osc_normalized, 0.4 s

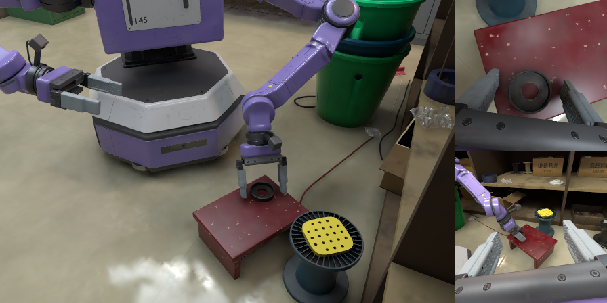R 395 -176 395, 47 86 -19, 88 -45 15, 94. L 497 154 118, 49 -7 -87, -15 -99 0, 94. Camera 1095 -136 772, -74 24 -62, 31 95 0

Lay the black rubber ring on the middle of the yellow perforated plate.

[0.000, 0.000, 0.000, 0.000, 0.000, 0.000, -1.00, 0.000, 0.000, 0.000, 0.000, 0.000, 0.000, 0.07]
